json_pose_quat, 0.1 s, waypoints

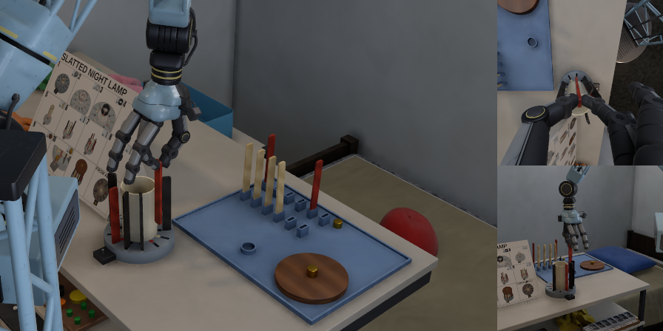R 575 -180 249, -7 7 -99, -70 71 10, 0, tips 0 -14 175, 30 94 176, 0 10 178, -30 94 176. Base. Camera -799 -397 1053, 86 2 -51, 5 -100 5
{"arm": {"position": [0.575, -0.180, 0.249], "rotation": [0.020, 0.381, -0.923, -0.046], "gripper": 0.000, "thumb": [0.000, -0.014, 0.175], "index": [0.030, 0.094, 0.176], "middle": [0.000, 0.010, 0.178], "ring": [-0.030, 0.094, 0.176]}, "base": [0.000, 0.000, 0.000]}

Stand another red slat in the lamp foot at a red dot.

{"arm": {"position": [0.570, -0.175, 0.208], "rotation": [0.021, 0.385, -0.921, -0.047], "thumb": [0.000, 0.000, 0.170], "index": [0.030, 0.095, 0.175], "middle": [0.000, -0.011, 0.167]}, "base": [0.001, 0.000, 0.000]}
